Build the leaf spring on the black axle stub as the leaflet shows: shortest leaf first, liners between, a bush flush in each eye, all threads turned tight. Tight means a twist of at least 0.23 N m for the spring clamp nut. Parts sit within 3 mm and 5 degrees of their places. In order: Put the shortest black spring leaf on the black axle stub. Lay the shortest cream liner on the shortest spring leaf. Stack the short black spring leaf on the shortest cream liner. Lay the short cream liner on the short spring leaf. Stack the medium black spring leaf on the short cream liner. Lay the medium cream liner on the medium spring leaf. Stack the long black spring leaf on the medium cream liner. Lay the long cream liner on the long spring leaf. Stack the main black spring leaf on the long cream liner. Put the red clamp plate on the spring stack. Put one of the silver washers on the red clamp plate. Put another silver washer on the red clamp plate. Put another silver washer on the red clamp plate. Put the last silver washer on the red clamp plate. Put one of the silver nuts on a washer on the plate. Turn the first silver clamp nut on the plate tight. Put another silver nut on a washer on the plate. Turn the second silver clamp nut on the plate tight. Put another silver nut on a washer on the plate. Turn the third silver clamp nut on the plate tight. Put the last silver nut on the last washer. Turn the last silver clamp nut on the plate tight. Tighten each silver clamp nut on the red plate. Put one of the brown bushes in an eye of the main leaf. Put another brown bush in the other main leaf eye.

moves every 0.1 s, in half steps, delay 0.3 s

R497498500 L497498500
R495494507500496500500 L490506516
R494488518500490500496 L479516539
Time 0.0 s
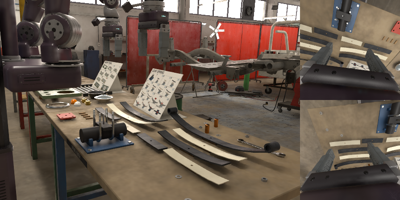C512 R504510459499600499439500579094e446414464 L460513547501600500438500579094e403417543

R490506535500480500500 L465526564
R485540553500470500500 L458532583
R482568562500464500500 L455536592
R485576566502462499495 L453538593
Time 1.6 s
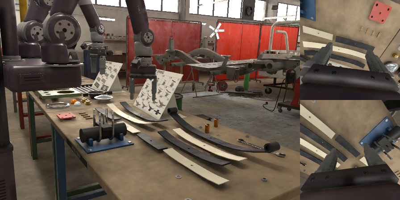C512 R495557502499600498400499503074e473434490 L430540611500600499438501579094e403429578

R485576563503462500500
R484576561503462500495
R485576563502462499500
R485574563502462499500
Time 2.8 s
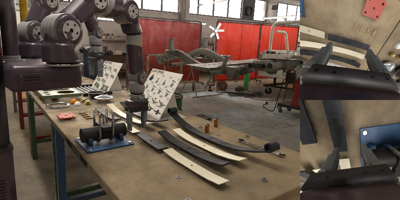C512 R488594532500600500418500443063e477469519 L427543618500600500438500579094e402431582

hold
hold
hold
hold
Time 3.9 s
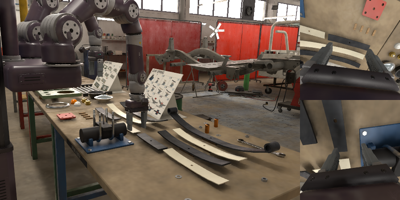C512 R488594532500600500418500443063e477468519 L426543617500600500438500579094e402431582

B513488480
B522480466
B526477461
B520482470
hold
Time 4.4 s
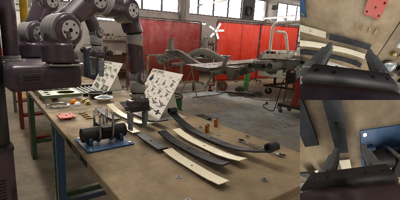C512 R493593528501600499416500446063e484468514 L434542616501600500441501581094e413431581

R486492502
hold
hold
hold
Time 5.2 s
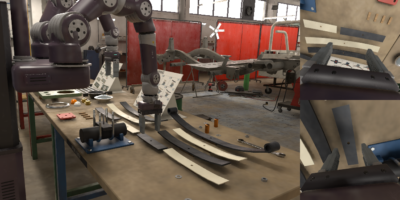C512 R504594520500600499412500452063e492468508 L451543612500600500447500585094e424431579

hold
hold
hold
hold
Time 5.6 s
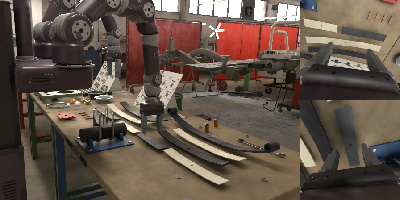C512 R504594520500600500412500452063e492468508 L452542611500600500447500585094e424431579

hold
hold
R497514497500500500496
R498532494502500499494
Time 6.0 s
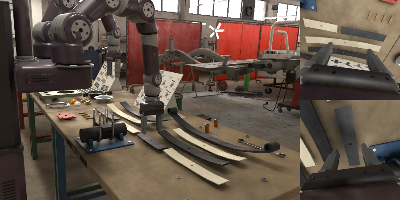C512 R505594520500600500412500452063e492468508 L452543611500600500447500585094e424431579

R498540494
R499536496
R499530498500498500500
R499522498
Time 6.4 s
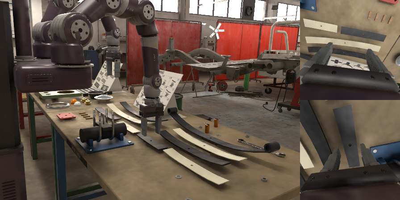C512 R504598520500600500412500452057e493473509 L452543611500600500447500585094e424431579

R499512498
hold
hold
hold
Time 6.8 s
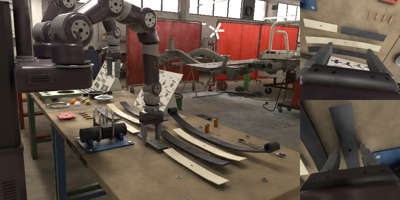C512 R504604520500600500413500451057e494478510 L452543611500600500447500585094e424431579

R499498498500500500460
R499498498500500500460
R499498498500500500460
R497498497500500500490
R497498497500500500490
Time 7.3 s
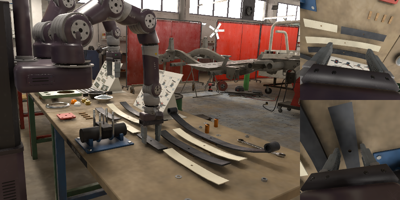C512 R504605520500600500413500451046e494478510 L452543611500600500447500585094e424431579

R497498497500500500490
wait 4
R499470498
R494438500
R480408501
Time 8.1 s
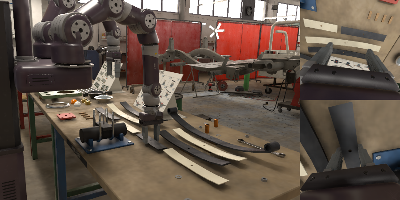C512 R504604519500600500413500451045e493478510 L452543611500600500447500585094e424431579

R459394501
R440396504500498500500
R427404504
R417412505
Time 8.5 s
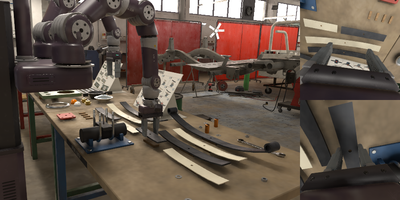C512 R502592519500600500413500451045e488463508 L452543611500600500447500585094e424431579

R413418506500498500500
R400440507500496500500
R392464506500496503500
R382484507500496503500
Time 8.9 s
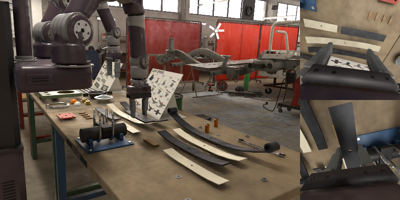C512 R487572521501600500413501451045e473445507 L452543611500600500447500585094e424431579

R385494507
R405502505501496502500
R432506503
R460506500
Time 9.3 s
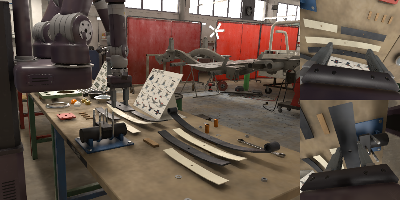C512 R465566523501600500414501449045e457440509 L452543611500600500447500585094e424431579

R485500497
hold
R500496497500500500500
hold
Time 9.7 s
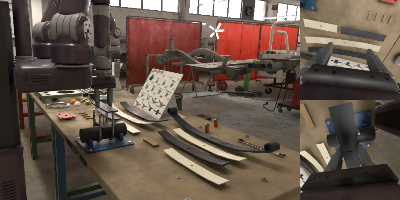C512 R453568524500600500415500447045e450441512 L452543612500600500447500585094e424431579

hold
R499502498
R500512497499498498500
R500518497
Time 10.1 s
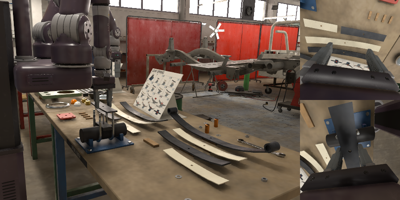C512 R453568523500600500415500448045e450441512 L452543611500600500447500585094e424431579

R500518497
R500518497
R499520496
R500524497
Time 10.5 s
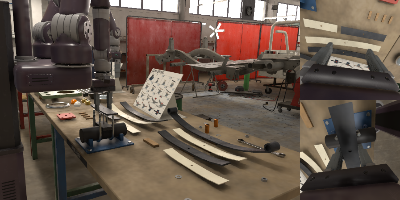C512 R453572524500600499415500447045e450445513 L452543612500600500447500585094e424431579

R500530497
R500536497
R499538498
R499534498
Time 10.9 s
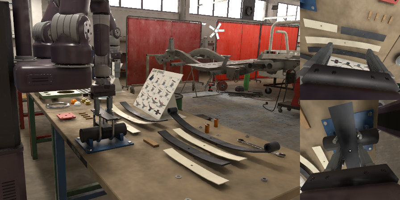C512 R453577523500600499415500447045e450449513 L452543611500600500447500585094e424431579

R500524497
R500510497
R499500498
hold
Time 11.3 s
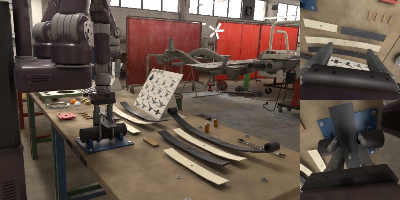C512 R453585523500600499415500447045e450458514 L452543611500600500447500585094e424431579

hold
R499500498500500500513
hold
R500500497
hold
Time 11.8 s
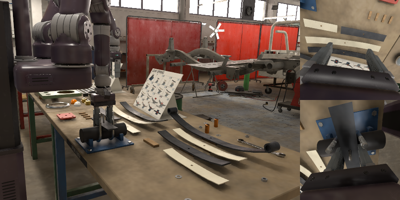C512 R453586523500600499415500447046e451459514 L452543611500600500447500585094e424431579

R499494496 L499496496
R499472498 L502488490500492500500
R499442498 L508484482500484500496
R500414497 L513502473500474500500
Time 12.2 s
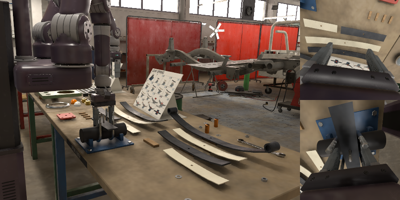C512 R453586523500600499415500447058e451459514 L452543611500600500447500585094e424431579

R506402495 L517528464500466500497
R542420490 L520544462500462500500
R580448486e560452478 L521546461500462500500e518516500
R605468481 L521546461500460500500e533528495
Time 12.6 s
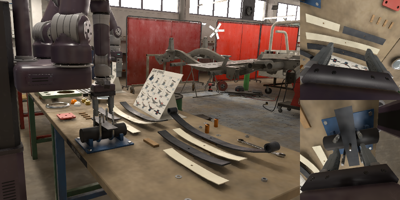C512 R453570524501600500415500447058e451444512 L454544607500600500433500574087e426431577

R611474476 L521546461501460502495e534528497
R605476460e542492475 L520546459502462499500e538528499
R598476442e557484441 L519546460502462499497
R590474430e552486434 L517544462502462499500
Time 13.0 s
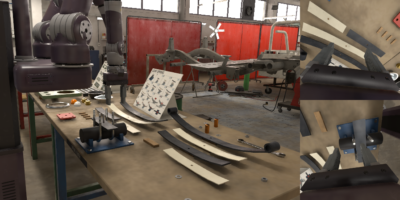C512 R472562521500600500415499447058e464436506 L459554599499600500415499552082e433437577

R587474423e545486433 L519544460500462500500
R580474415e541484434 L520546462500460497500
R572476409e534484432 L520548462500460497495
R568474407e526484433 L518546463500460500500
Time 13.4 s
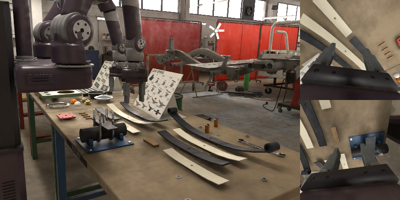C512 R491557508499600500415500447058e475433493 L463564592499600500404499527079e441443575

R569472409e523486435 L517546462500462500497
R576472416e521490442 L517546462502462499500
R582474424e526500451 L518546463502462499497
R589474432e528502455 L520546465499460498500
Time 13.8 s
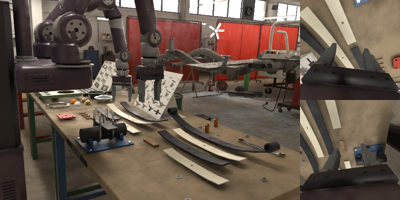C512 R506552490500600501415500447058e482430479 L468574584499600500400499498071e448452573

R593472433e531506460 L520546465499460498500
R593474436 L520546465502462499500
R588474437 L517546464502462499496
R575478446500500497500 L510540475500468497500
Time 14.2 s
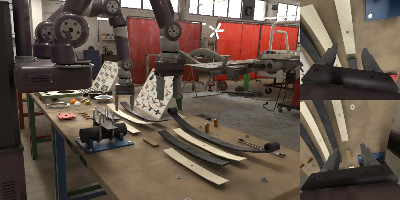C512 R521548477499600500415500447058e486429471 L472583577499600500404499474068e453458570

R556482460 L504532486499476498500
R529488478 L499518496500486500500
R509494492
hold
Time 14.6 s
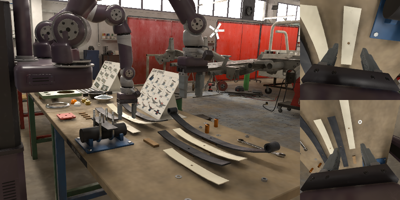C512 R540543465500600501415500447058e493433463 L475593571499600500414500449064e459469565

hold
hold
hold
R497498503 L498498501
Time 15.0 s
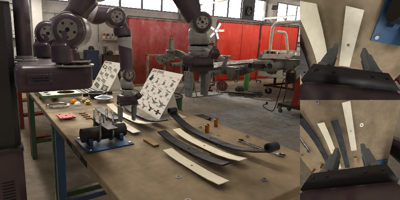C512 R541542464500600500415501447058e493433462 L475594571499600500415500447064e460470565

R495498504 L498500504
hold
hold
L497498500
hold
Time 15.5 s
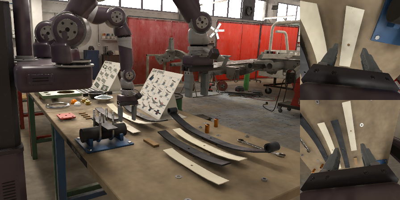C512 R541542464501600500415501447058e493433462 L475594571499600500415500447064e460470565

L498510501499500498493
L503532503
L504544505500500497500
L503540503
L498526501
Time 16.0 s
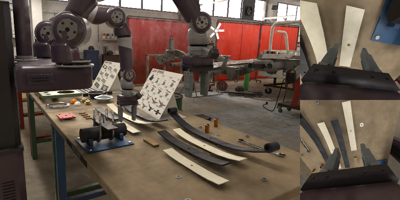C512 R541542464501600500415501447058e493433462 L476595571500600500415500447057e460471566

hold
L497500500
hold
hold
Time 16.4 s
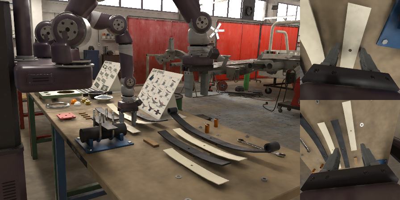C512 R541542464501600500415501447058e493433462 L476603572500600500415500447057e461479567

L498498501500500500460
L498498501500500500460
L498498501500500500460
L497498500500500500490
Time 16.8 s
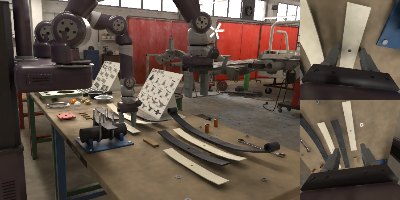C512 R541542464501600500415501447058e493433462 L476603572501600500415501447057e461479567

L497498500500500500490
L497498500500500500490
hold
hold
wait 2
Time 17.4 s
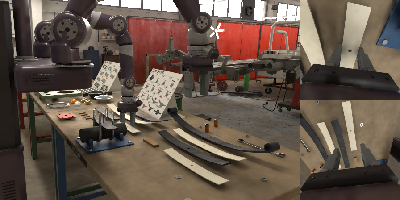C512 R541542464501600500415501447058e493433462 L476603572500600500415500447044e461479566

L497470500
L495440494
L487414479
L477404461
L469404442
L463414429
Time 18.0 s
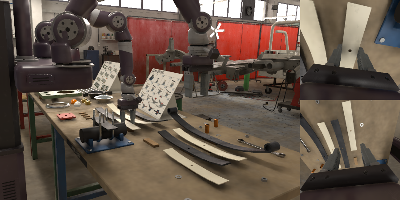C512 R541542464500600500415500447058e493433462 L476596571501600500415501447044e459468565

L459420422
L459426419
L454442413
L449460404
